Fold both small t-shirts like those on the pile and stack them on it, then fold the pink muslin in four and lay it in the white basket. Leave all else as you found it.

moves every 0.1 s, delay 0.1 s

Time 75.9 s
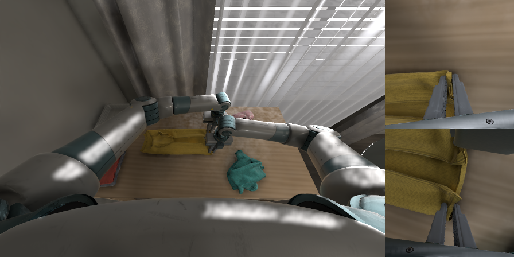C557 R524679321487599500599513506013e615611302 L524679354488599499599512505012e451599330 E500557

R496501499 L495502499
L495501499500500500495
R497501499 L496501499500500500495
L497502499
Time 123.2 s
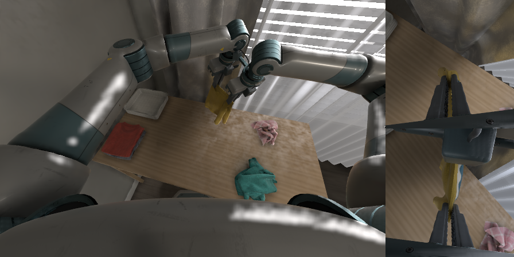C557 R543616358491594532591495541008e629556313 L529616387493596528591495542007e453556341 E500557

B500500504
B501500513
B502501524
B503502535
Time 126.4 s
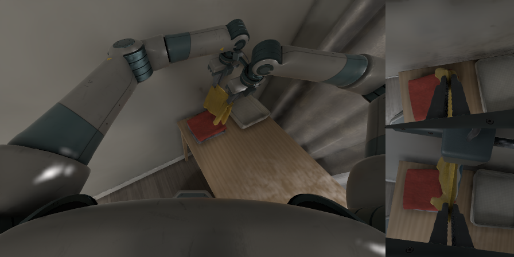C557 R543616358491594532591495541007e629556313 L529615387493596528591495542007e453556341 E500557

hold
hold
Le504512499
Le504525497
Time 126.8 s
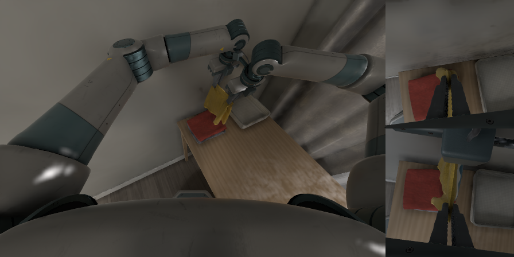C557 R543616358491594532591495541007e629556313 L529615387493596528591495542007e453556341 E500557

Le509534496
Le510536494
Le512535493
Le514533492
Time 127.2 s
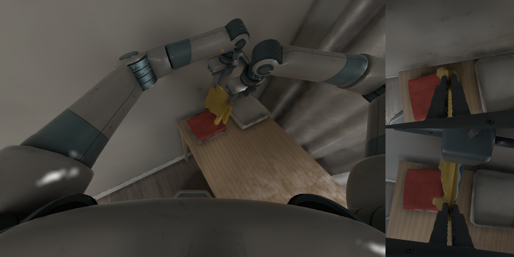C557 R543616358491594532591495541007e629556313 L529615387493596528591494542007e455569339 E500557

Le514530491
hold
hold
hold
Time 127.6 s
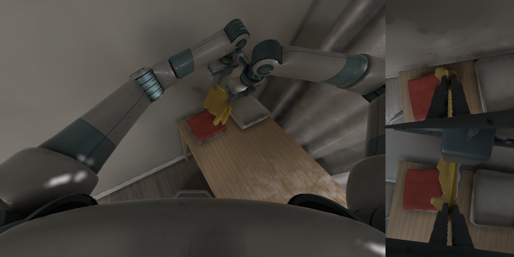C557 R543616358491594532591495541007e629556313 L529616387493596528591494542007e458576337 E500557

hold
hold
hold
hold
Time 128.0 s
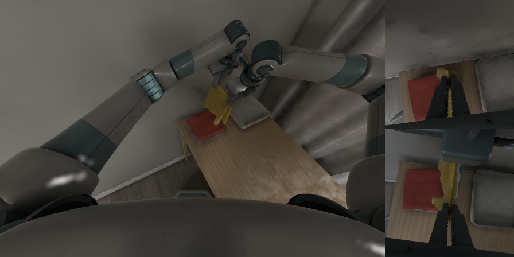C557 R543616358491594532591495541007e629556313 L529616387493596528591495542007e458576337 E500557

E490500
E471500
E454500
E454500
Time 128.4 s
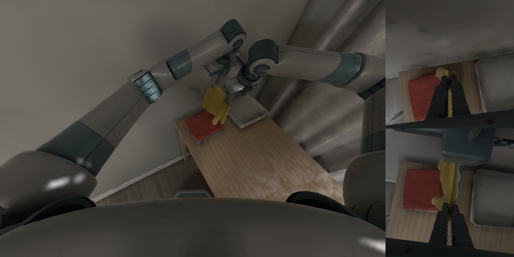C557 R538616360490594531589495545007e626556318 L522616388492596528589495545007e454576335 E498557

hold
hold
hold
hold
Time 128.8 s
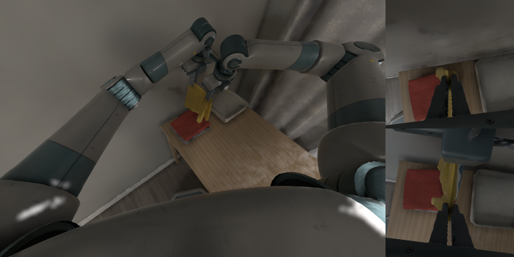C557 R517616364485594529581495558007e611556337 L498616390487596527581494559007e438576327 E489557

hold
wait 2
R504499501499500500500 L503499501
R509499504 L509499504499499500500e512492501
R517499508498499500500 L516500508498499500500e521481504
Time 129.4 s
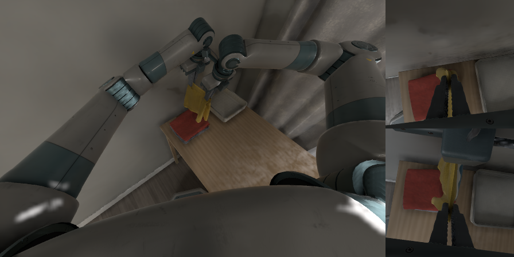C557 R517616365485595529581495558007e611556337 L497616390487596526581494559007e438576327 E488557

R522500511498499500500 L522500510498499500500e526475504
R526500513497499500500 L525500512498499500500e532472503
R526501513497498500500 L525500513497499500500
R526502513496498500500 L525502513496498500500
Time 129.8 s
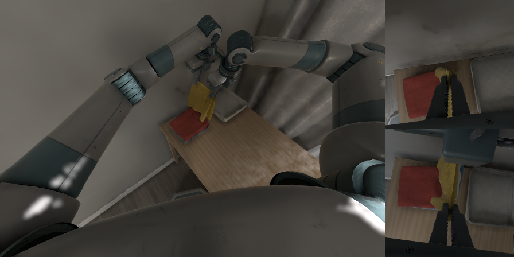C557 R524616368485595526581497559007e616556333 L504616394486596523580497560007e446569328 E488557

R524505512495498500500 L523505512496498499500
R518512508497499499500 L517512508
R510519503499499498500 L508519503500500498500
R497523496501500497500 L497523496502501498500
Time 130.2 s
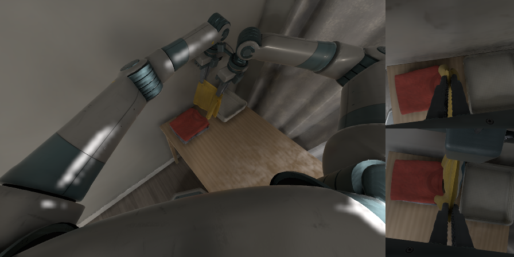C557 R532618373484597521579500561007e622557329 L512618399486597518579500562007e461563326 E488557

R488521490503501496500 L487522490503501496500
R481518485504501496500 L482518485504501495500
R479515483504502495500 L479515482504501495500
R478512482504502495500 L478512481503501495500
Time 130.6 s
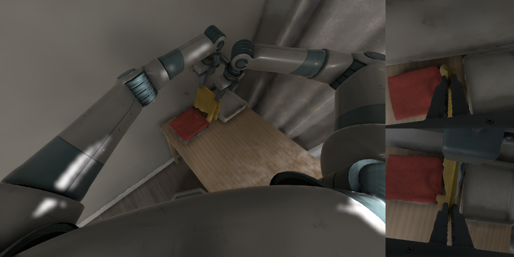C557 R530626371488597523580495560007e619561331 L510626397490597521580495560007e452571327 E488557

R479509483504502495500 L478510482503501496500
R482507484503501496500e477504514 L480507484502501496500
R485504488 L484505487
R491502492501500499500 L490502491501500498500
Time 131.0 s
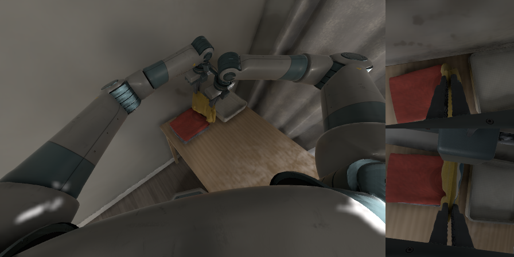C557 R523630365495596528580488558007e609563337 L503630390497597526580487558007e434580326 E488557

hold
hold
hold
hold
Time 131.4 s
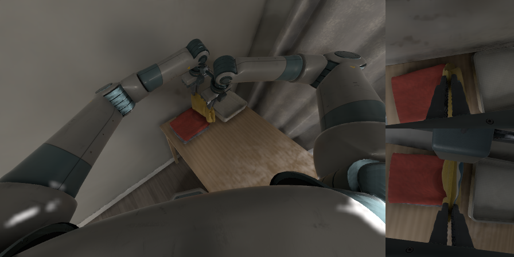C557 R521631364495596528580487558007e609563338 L501631389498596526580486558007e432581326 E488557

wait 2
R498498498 L498499499
R497498498 L497498499
R496498498
hold
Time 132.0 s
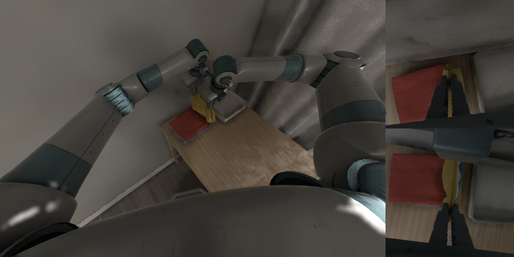C557 R521631364495596528580487558007e608563338 L501631389498596526580486558007e432581325 E488557

hold
L499499499
R500499499
hold
Le506510497
Le511517495
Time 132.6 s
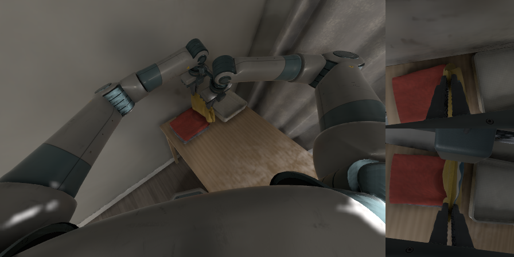C557 R520631364495596528580487558007e608563338 L500631389498596526580486558007e432581325 E488557

Le515523493
Le515522493
hold
hold
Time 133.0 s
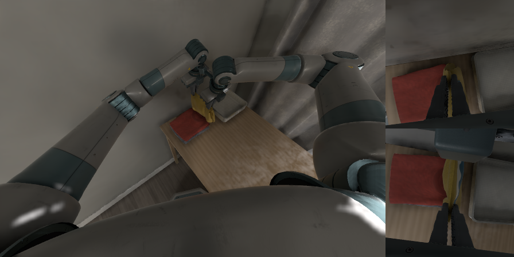C557 R520631364495596528580487558007e608564338 L500631389498597526580486558007e435588323 E488557

hold
hold
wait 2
R496501496501500499500 L496500496501500499500
R492503493503500497500 L492503492502500498500e484504498
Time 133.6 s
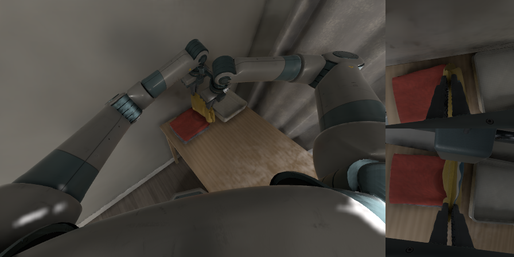C557 R520631364495596528580487558007e608564338 L500631389498596526580486558007e436590323 E488557

R487506488504501496500 L486506488503501497500e471506496
R483508485504502495500 L482509486503502495500e464510493
R481511483504502494500 L480511484504502494500
R480513484505502494500 L480513483504502494500
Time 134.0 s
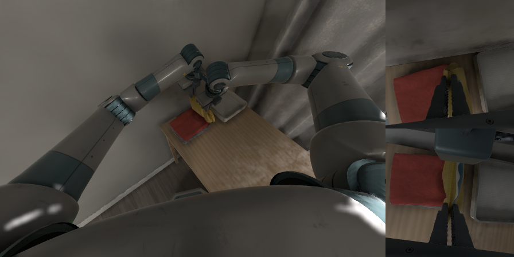C557 R517633361499595532580482557007e601565341 L497633386501596529580482557007e428592321 E488557

R481513484505501494500 L481514484504501495500
R481514484505501494500 L481514484504501495500
R481514485505502494500 L482514485504502494500
R481516485505502494500e459513509 L481515485505502494500
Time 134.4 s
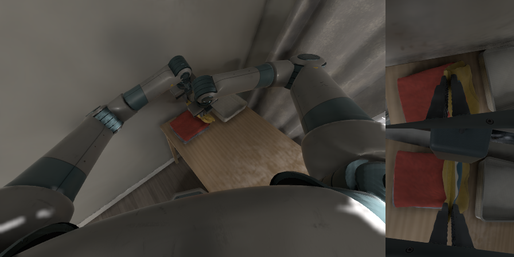C557 R509639355507592537580472553007e585571347 L490639381508593535580473554007e413601314 E488557

R481516486505502494500e458506509 L481516487505502494500
R482517486505502494500e457499509 L482517486505501494500
R483517487505502494500e454495508 L483517487504502494500
R484517487505502494500e453492507 L483518487505502494500
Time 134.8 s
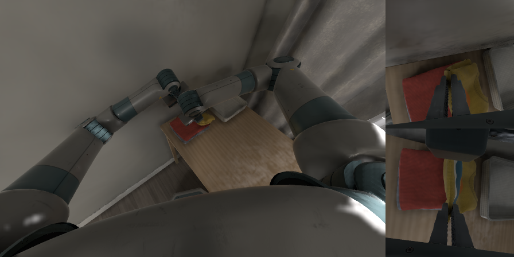C557 R504644351514590542579464550007e574573349 L484644377515591539579465551007e404607308 E488557

R484518487504502494500e451492505 L484519488505502494500
R485519488504502494500e452493503 L485520488505502493500
R486520488505502494500e451494501 L485520488505502493500
R487521488505502494500e451497498 L486520488505502493500
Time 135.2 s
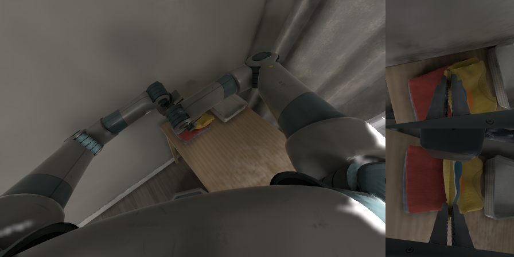C557 R498651347522586546577456546007e557570351 L479651373523587544577457547007e395614299 E488557

R487521489505502494500e453504495 L487521489506502493500
R488521489505503493500e453505493 L488521490506502493500
R489521490506503493500e452508490 L488522490506502493500
R489521490506503493500e456510489 L489521491506502493500
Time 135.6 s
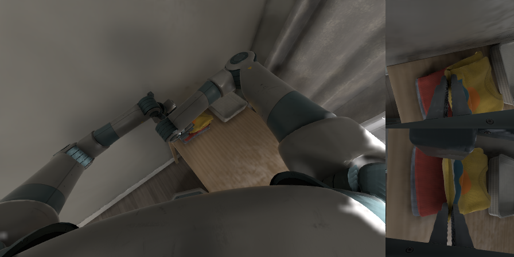C557 R493660344531580551574446540007e536571349 L473659369532581549574446541007e384621285 E488557

R492518492505502494500 L491518492506502493500
R495514494504502495500 L494514494505502494500
R498508497503501496500 L497508496
hold
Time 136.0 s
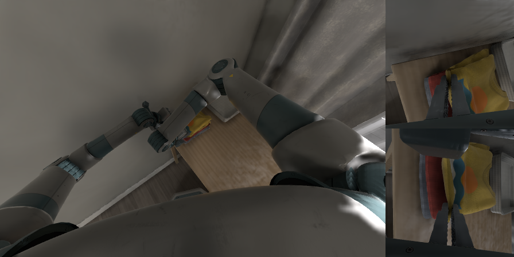C557 R491666341538574555571438534007e526576346 L470665367539575553570438536007e380624276 E488557

L501501499
hold
hold
L501500499500500500500
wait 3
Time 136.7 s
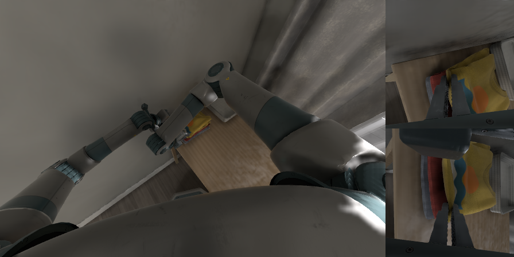C557 R490666341539573556570437534007e525576346 L470666367540574553569437535007e380625275 E488557

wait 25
R498499497 L498499497
R497498496500500501511 L497499496500500500511
R498497497 L498497497
R501496498 L500497498
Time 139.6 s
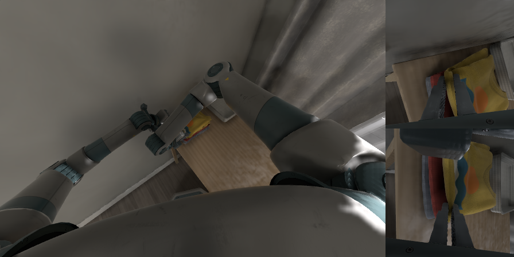C557 R489666341539573556570437534017e524576346 L469666366540574554569437536018e379625275 E488557

R497496495e491491499 L497495495
R492494490e481485497 L492493490499500501500
R490487485498500503500e487480500 L490488486497500504500
R492480483495500507509e504478506 L493480486495501507509
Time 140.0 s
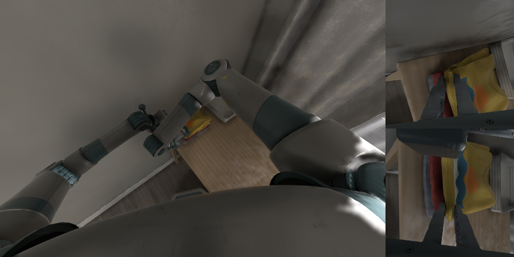C557 R488665338538574556571438534018e522574345 L467664364540575553570438536018e377624273 E488557

R502471486491500511500 L503472492492501511500
R512466489489500514505 L514467498489501514505
R519464491487501516500 L521464503488501516500
R524464492487501516504 L525464505487501516504
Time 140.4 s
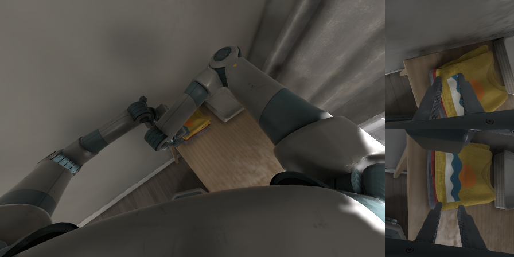C557 R489653334526585546579454540032e534563350 L470654362528586543578453541032e382616288 E488557

R529466493487501514500 L528466508487502515500
R533470493488501513500 L531468510487502513500
R537473495489501511500 L534471513488502512500
R540475496490502510508e582479495 L536473514490502510508e554463546
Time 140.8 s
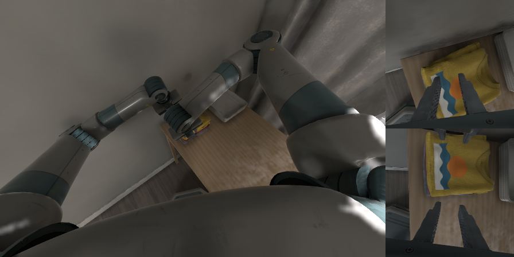C557 R498644332512593534585473544036e553556353 L478644365515594531585471545036e394608303 E488557

R541476497491501509500 L537475515491502509500e551455543
R541477496491501508500 L536476515492501509500e548452538
R534480497493501506500 L530479513493501507500e541455530
R526485497494501505500 L523484510495501505500e531463521
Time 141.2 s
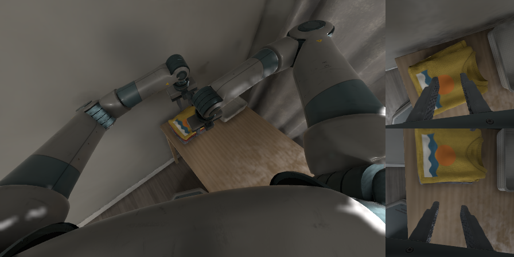C557 R512635330502597523588487546044e581549350 L490636370504598520588487545044e412593318 E488557

R515491498 L512490505e517476512
L504495502499500501500
hold
hold
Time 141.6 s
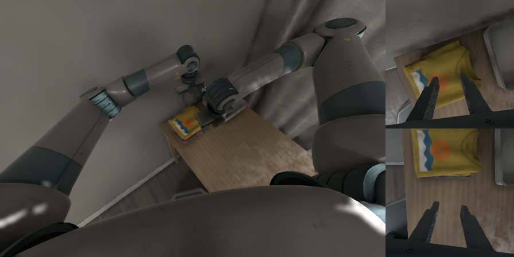C557 R517633330499598519589492546044e595546345 L495633372501599516589492545044e420583324 E488557

hold
hold
hold
R500499499 L500499498
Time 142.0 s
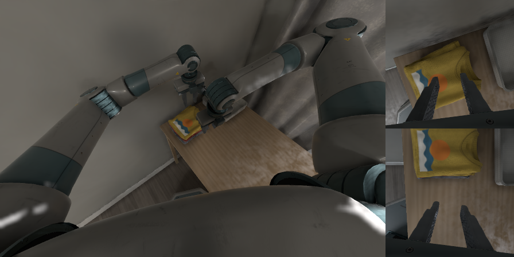C557 R517633330499598519589492545044e595546345 L495633372501599516589492545044e420583324 E488557

R500499499
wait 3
B500500496
B500500488
L500499499 B500500478
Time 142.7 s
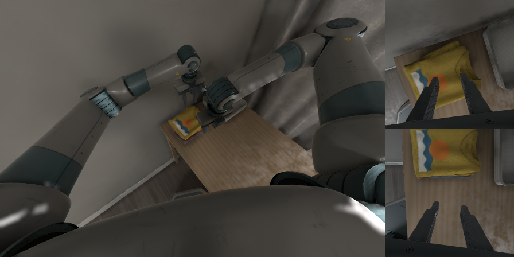C557 R518633330499598519589492545044e596546345 L495633372501599516589492545044e420583324 E488557

B500501469
B500501461
B500501453
B500501446
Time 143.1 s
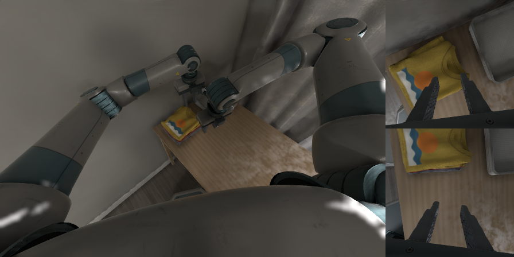C557 R518633330499598519589492545044e598546343 L495633372501599516589492545044e423583325 E488557

B500501439
B500501433
B501501429
B501501425
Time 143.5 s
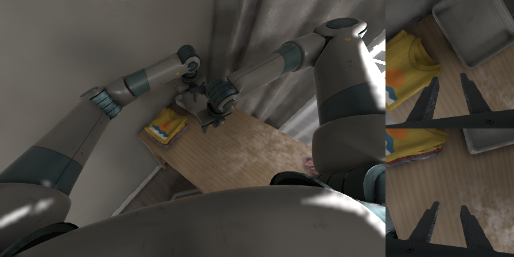C557 R518633330499598519589492545044e596546345 L495633372501599516589492545044e421583324 E488557

B500501421
B500501419
R500499498 B500501418
B500501418
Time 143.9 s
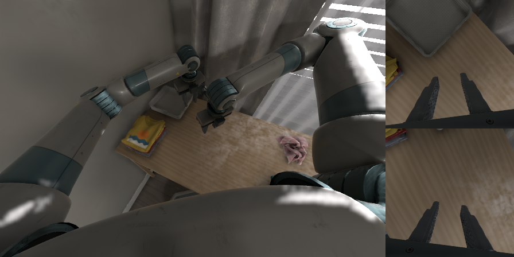C557 R518633330499598519589492545044e599546342 L495633372501599516589492545044e424583326 E488557

B500501419
B500502421
B500502424
B500501428
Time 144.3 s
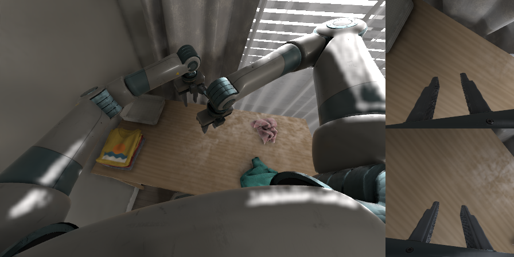C557 R518633330499598519589492545044e599546342 L495633372501599516589492545044e423583326 E488557

B501501432
B501501438
B500501445
B500500453
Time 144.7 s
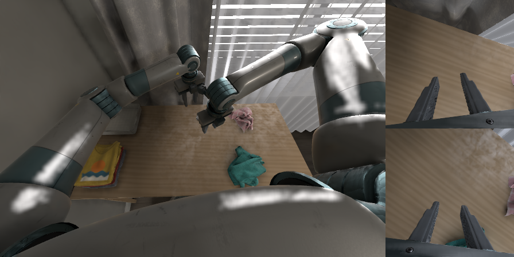C557 R518633330499598519589492545044e595547345 L495633372501599516589492545044e420583324 E488557

B500500460
B500501468
B500501477
B500500486
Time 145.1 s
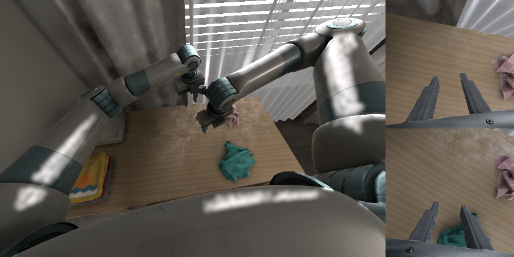C557 R517633330499598519589492545044e596546344 L495633372501599516589492545044e421583324 E488557

hold
hold
hold
hold
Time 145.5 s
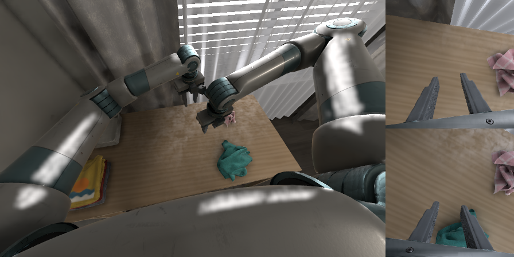C557 R518633330499598519589492545044e595547345 L495633372501599516589492546044e420583324 E488557

E494500
E483500
E475500
E478500
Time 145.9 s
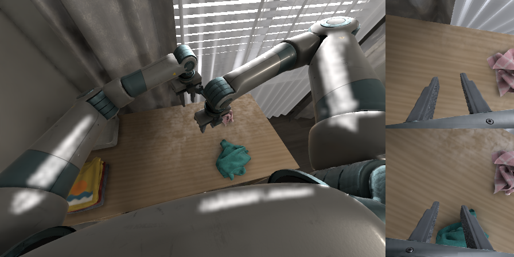C557 R512633331498598519586492550044e589547350 L488633372500599516586492550044e416583319 E485557

hold
hold
hold
hold
hold
